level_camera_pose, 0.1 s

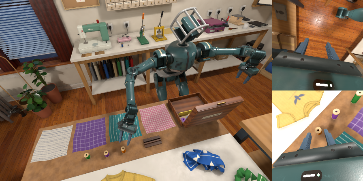R -122 781 353, -26 74 -62, -92 0 39, 44. L 769 663 763, 0 100 1, -23 -1 97, 59. Base. Camera 864, -4 69 72, 100 6 0
R470695338474574438408500539044 L692666441500600501477499597059 B500500500

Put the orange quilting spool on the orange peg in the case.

R469698337
